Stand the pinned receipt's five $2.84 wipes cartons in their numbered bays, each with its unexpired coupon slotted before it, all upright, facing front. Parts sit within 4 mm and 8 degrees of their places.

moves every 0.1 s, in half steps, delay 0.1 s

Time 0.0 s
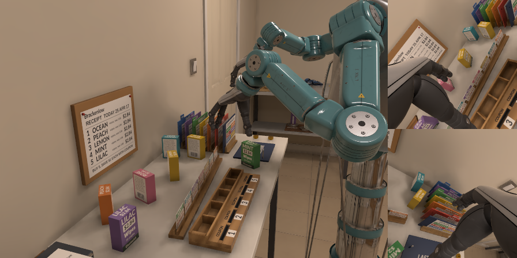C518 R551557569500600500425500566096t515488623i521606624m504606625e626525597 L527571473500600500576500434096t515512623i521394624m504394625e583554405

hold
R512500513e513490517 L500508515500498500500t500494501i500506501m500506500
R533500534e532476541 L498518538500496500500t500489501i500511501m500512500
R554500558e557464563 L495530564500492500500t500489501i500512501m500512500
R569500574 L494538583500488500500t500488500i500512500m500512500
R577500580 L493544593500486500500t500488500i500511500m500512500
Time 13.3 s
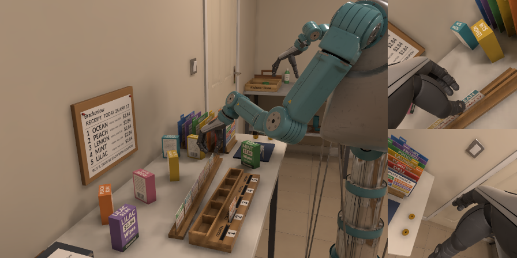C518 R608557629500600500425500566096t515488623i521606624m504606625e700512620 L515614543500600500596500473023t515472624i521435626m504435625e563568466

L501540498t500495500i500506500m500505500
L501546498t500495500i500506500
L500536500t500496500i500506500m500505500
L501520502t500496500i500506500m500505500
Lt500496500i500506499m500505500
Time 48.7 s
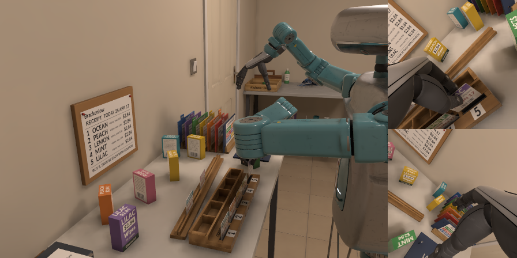C518 R558557561500600500407500536096t515488623i521606624m504606625e632549586 L547615511500600500593500464000t515462624i521450625m504449625e536565437

hold
hold
hold
L496506501500498506500
L497510503501496510500
L499516502500496508500
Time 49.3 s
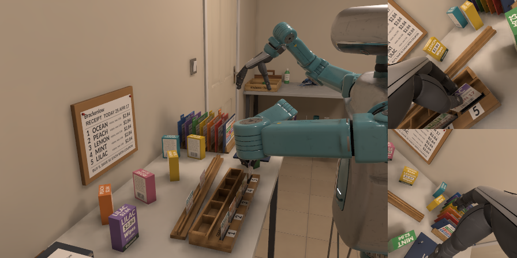C518 R558557560500600500407500536096t515488623i521606624m504606625e632548586 L547616511498600500594502465000t515462624i521450625m504449625e536566438

L498520501
L500524500
L500522500500502500500e503520497
L500516500500506500500e502522491
L500510500499510498500e499520488
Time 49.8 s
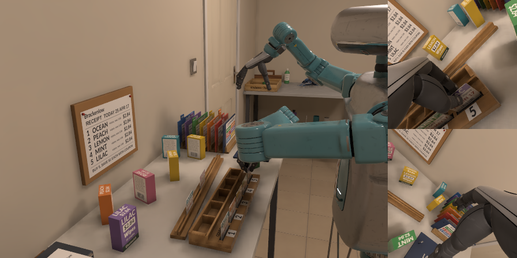C518 R558557560500600500407500536096t515488623i521606624m504606625e632548586 L547621511495600500594505466000t515462624i521450625m504449625e537569438

L500508500
L500508500500504500500
hold
L500502500
hold
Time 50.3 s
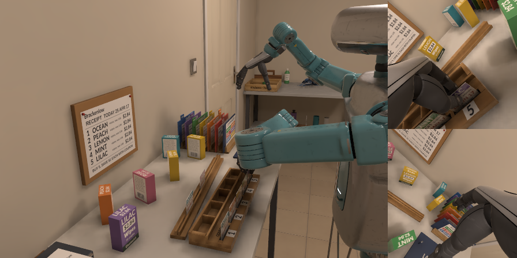C518 R558557560500600500407500536096t515488623i521606624m504606625e632548586 L547623511495600500592505461000t515462624i521450625m504449625e537572437

Li500505498
hold
Lt501496499i500503499m500501499
L500504500t500501500i499500500m500501500
Li499499500m500499500
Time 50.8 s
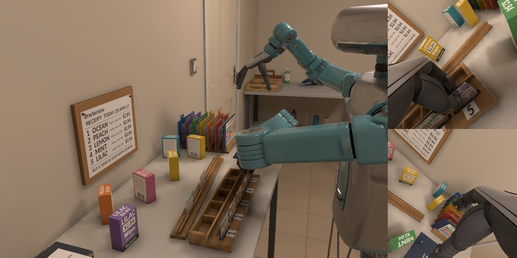C518 R558557560500600500407500536096t515488623i521606624m504606625e632548586 L547623511495600500592505461000t515462624i521449626m504449625e537572437

Lt500502500i500499500m500498500
Lt500502500i500498500m500497500
Lt500503500i500497500m500497500
Lt500508500i500487500m500489500
Lt500513500i500482500m500485500
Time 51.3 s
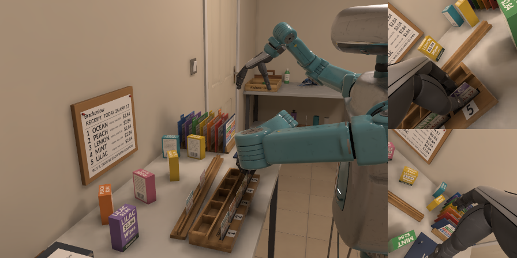C518 R558557560500600500407500536096t515488623i521606624m504606625e632548586 L547623511495600500592505461005t515466624i521446626m504445625e537573437

Lt500517500i500481500m500484500
Lt500518500i500482500m500482500
Lt500516500i500485500m500484500
Lt500509500
Lt500502500
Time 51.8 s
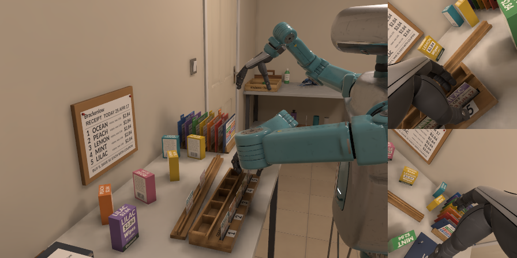C518 R558557560500600500407500536096t515488623i521606624m504606625e632548586 L547623511495600500592505461052t515488624i521420626m504421625e537573437

hold
Lt500499500
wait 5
L500484500
L498454501
L484434488
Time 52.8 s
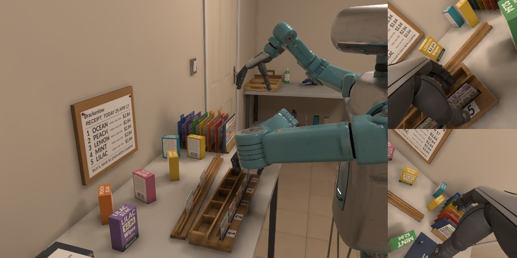C518 R558557561500600500407500536096t515488623i521606624m504606625e632548586 L547621512495600500592505461059t515490624i521416626m504417625e537572437

L457432466499500498500
L433446446e460466430
L417466434499502498500e458474412
L411484429e465484404
L409492428499502498500e472492402
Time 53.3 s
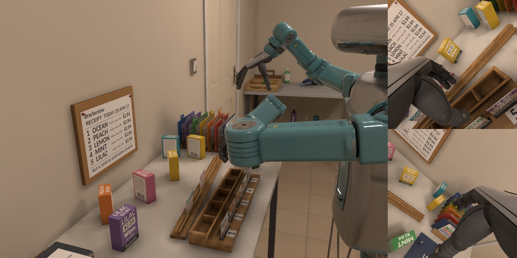C518 R558557560500600500407500536096t515488623i521606624m504606625e632548586 L532608500496600500592504460059t515490624i521416626m504417625e530564424

L409498428e480494402
L411500428e488496406
L411500428500502500500e495494410
L409500428499502498500
L409500428
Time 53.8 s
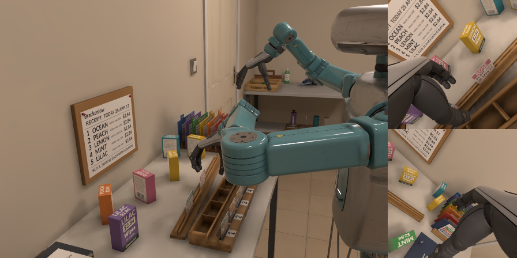C518 R558557561500600500407500536096t515488623i521606624m504606625e632548586 L508607481497600500591503459059t515490624i521416626m504417625e525562399

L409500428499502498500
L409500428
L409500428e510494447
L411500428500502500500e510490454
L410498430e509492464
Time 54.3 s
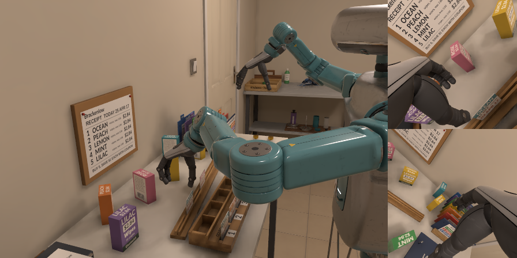C518 R558557560500600500407500536096t515488623i521606624m504606625e632548586 L485607462499600500590501457059t515490624i521416626m504417625e527562381

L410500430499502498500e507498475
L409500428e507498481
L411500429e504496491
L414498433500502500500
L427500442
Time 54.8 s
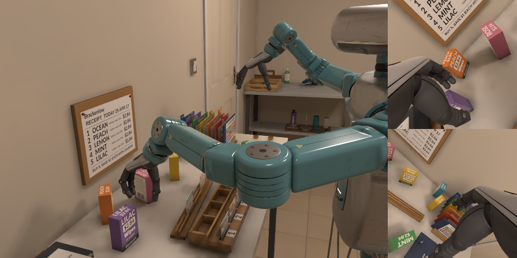C518 R558557560500600500407500536096t515488623i521606624m504606625e632548586 L461607443500600500590500456059t515490624i521416626m504417625e529560375

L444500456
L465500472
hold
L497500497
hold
